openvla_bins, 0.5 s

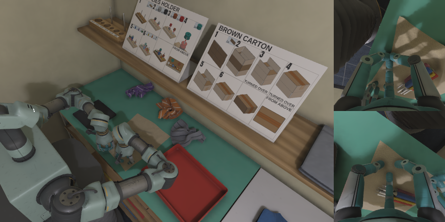R -219 264 1164, -6 70 71, -70 -54 47, 27, tips 0 -22 147, 19 11 147, -19 11 147. L -336 210 1208, -6 69 72, -25 -71 66, 0, tips 0 8 144, 5 -2 142, -6 -3 143. Base. Camera 1043, 6 -70 -71

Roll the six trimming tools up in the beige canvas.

130 123 121 128 128 128 92 128 122 127 133 131 128 123 131 127 130 121 122 128 128 128 8 128 128 128 128 128 128 128 128 128 128 128 128
